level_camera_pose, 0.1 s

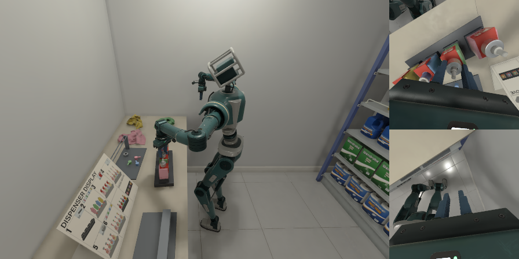R 81 602 1628, -1 100 0, 21 0 98, 22. L -174 723 928, 0 100 1, -56 0 -83, 35. Base. Camera 883, 2 50 87, 100 -4 0
R520651657499600500521500598022 L457681482500600501444500417035 B500500500

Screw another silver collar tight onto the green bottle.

L456681482500600501444500417045
